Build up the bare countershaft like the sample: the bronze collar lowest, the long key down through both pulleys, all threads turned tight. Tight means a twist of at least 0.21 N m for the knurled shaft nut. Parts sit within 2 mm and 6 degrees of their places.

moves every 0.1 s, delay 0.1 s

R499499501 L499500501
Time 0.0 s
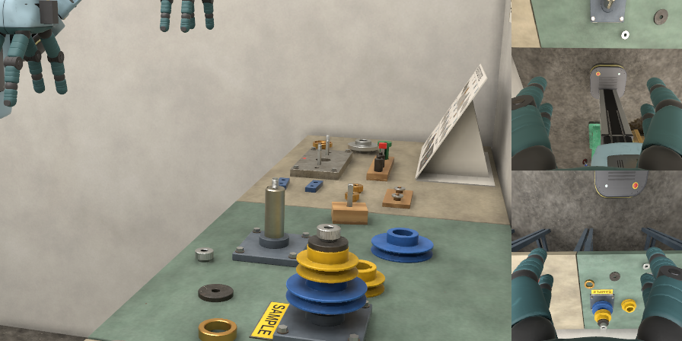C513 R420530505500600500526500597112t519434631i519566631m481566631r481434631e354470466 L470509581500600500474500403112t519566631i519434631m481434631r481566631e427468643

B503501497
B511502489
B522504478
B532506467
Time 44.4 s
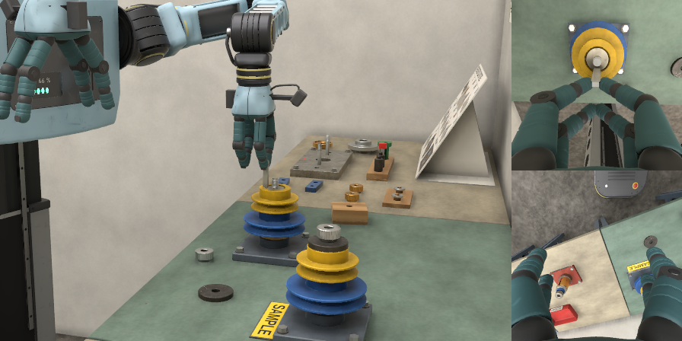C513 R440530474500600500557500582112t519434631i519566631m481566631r481434631e364470459 L500567563502600502475502403005t519509630i519488630m481494630r481505630e504504637

L499506501
L499506501
L499507501t500490496i500520491
L499507501
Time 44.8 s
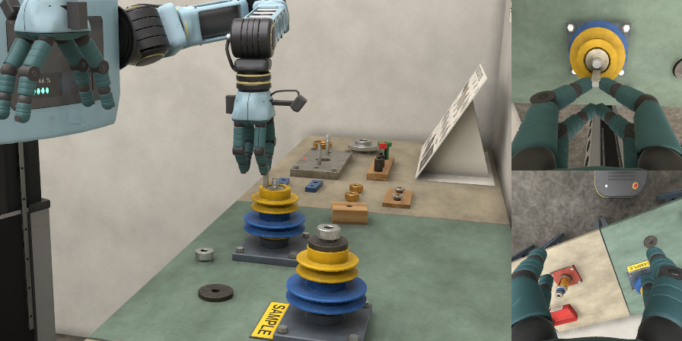C513 R440530474500600500557500582112t519434631i519566631m481566631r481434631e364470459 L500570563502600502475503403005t519509630i519488630m481494630r481505630e504505637

L499507501
L499506500
L499506500
L499506500
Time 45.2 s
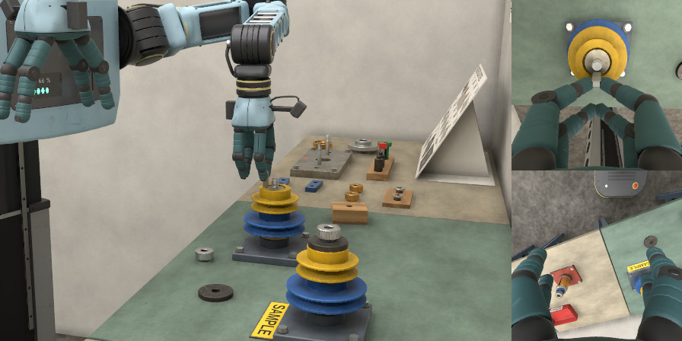C513 R440530474500600500557500582112t519434631i519566631m481566631r481434631e364470459 L500572563502600502475502403005t519510631i519489631m481494630r481505630e504506637

L499507501
L499507501
L499505501
hold
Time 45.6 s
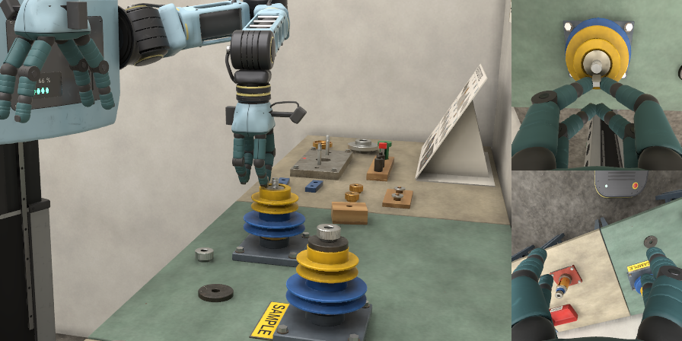C513 R440530474500600500557500582112t519434631i519566631m481566631r481434631e364470459 L500575563502600502475502403005t519510631i519489631m481494630r481505630e505506637

hold
Lt500489495i500519490
Lt500494498i500513494m500511495r500489494
Lt500512504i500494502m500491503r500509503
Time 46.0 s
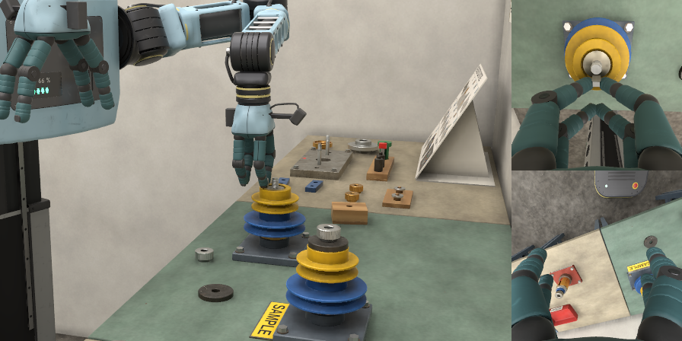C513 R440530474500600500557500582112t519434631i519566631m481566631r481434631e364470459 L500575563503600502475502403005t519510630i519489631m481494630r481505630e505507637

Lt500534506i500469506m500463506r500535506
Lt500546504i500457504m500452504r500557502
L499503500t500548499i500457500m500456500r500545500
Li500467495m500467495r500534495
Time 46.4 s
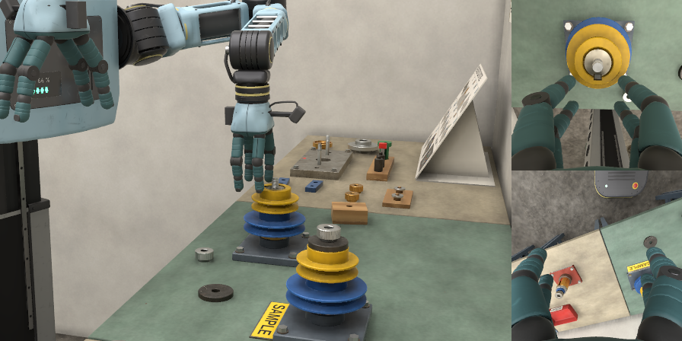C513 R439530474500600500557500582112t519434631i519566631m481566631r481434631e365470459 L500575563503600501475502403068t519543637i519459637m481460637r481542637e504506637

Lt500515495m500480495r500517495
Lt500507498
hold
Lt500498500i500502499m500502499r500498499
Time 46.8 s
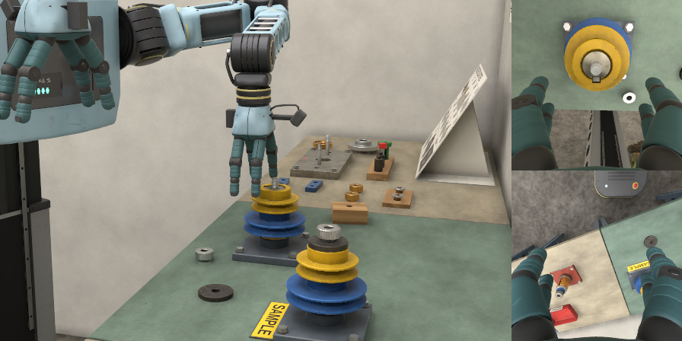C513 R440530474500600500557500582112t519434631i519566631m481566631r481434631e364470459 L500575563503600502475502403112t519565631i519435632m481435632r481565631e505507637

L500496500t500488500i500511500m500511500r500488500
L500491500m500511500
L499481500t500489500i500510500m500511500r500489500
L498472499t500489499i500510499m500510499r500489499
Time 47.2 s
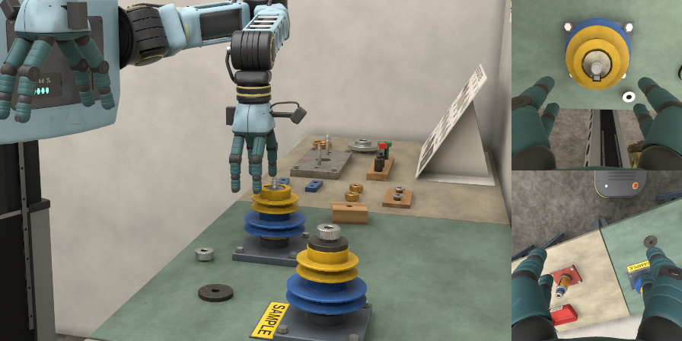C513 R440530473500600500557500582112t519434631i519566631m481566631r481434631e364470459 L501574563503600502475503403095t519555631i519444632m481444632r481555632e505506637

L496469493t500489497i500510499m500511499r500489498
L494472484t500489491i500510496m500511494r500489492
L490482470t500485484i500511488m500513487r500486485e509479465
L486493457500500501500t500495491i500515484m500512487r500494491
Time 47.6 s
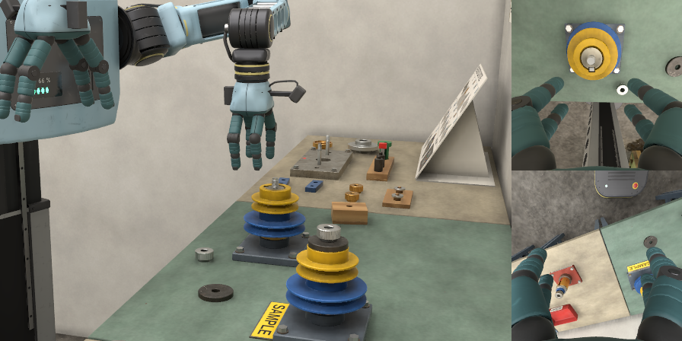C513 R440530474500600500557500582112t519434631i519566631m481566631r481434631e364470459 L499564559503600502475502403069t519541626i519456630m481457629r481542627e505503635

L483505446t500495493i500505491m500505492r500495492
L481514440499500501500t500497496i500505493m500505493r500495494
L479522437t500498499i500499500m500499500r500498499
L479527436498500501500t499495499i500506499m500506499r500494499
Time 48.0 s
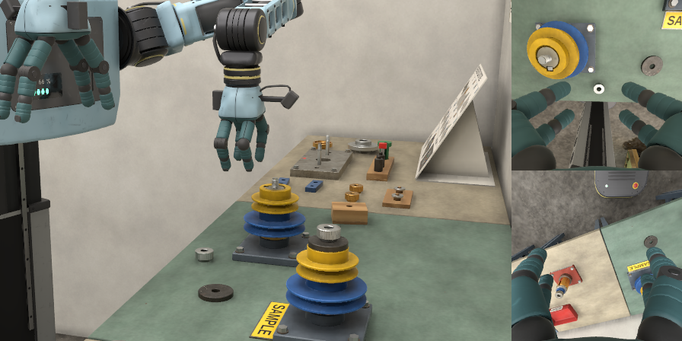C513 R440530473500600500557500582112t519434631i519566631m481566631r481434631e365470459 L495566541502600503475503403051t519532616i519466618m481466617r481534617e509498617

L479534438t499499500i500502500m500501500r500498500
L480540441498500501500t500496498i500506498m500506498r500494498e494517435
L483546449498500501500t500495498i500508497m500508497r500492497e491521442
L486551458t500495498i500508497m500508497r500492497
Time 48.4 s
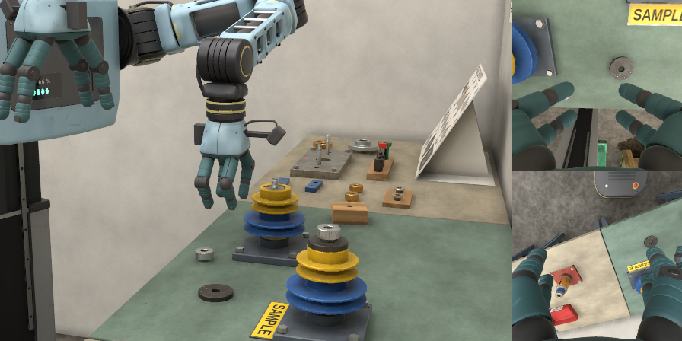C513 R440530473500600500557500582112t519434631i519566631m481566631r481434631e364470459 L489577521501600502475502403044t519529615i519470617m481470617r481529616e510501593

L490551471t500503500i500498498m500497498r500503499
L494547483497500500500t500505501i500495500m500495500
L497537492m500494500
L499526498498500500500i500497500
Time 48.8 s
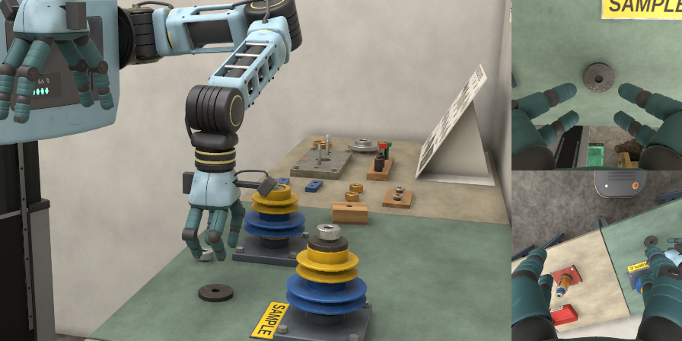C513 R440530473500600500557500582112t519434631i519566631m481566631r481434631e364470459 L486593510500600501475501403043t519530615i519471615m481471615r481529615e507509578

L499515501
hold
hold
L500501501
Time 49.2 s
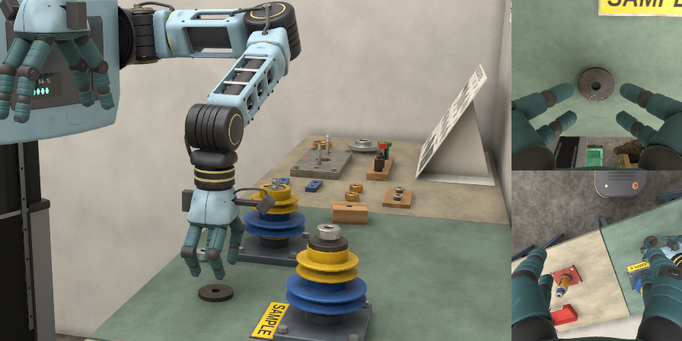C513 R440530473500600500557500582112t519434631i519566631m481566631r481434631e364470459 L486599510500600500475500403046t519531615i519469615m481469615r481531615e507513577

hold
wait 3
L500499502
hold
hold
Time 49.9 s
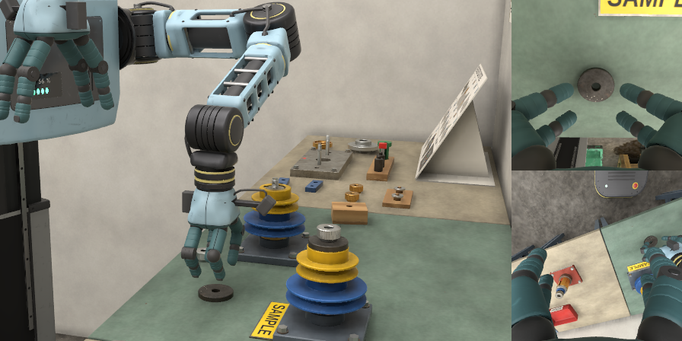C513 R440530473500600500557500582112t519434631i519566631m481566631r481434631e364470459 L486599510500600500475500403046t519531615i519469615m481469615r481531615e507513577

hold
L500503501
L501506502
L501513502
L501518502
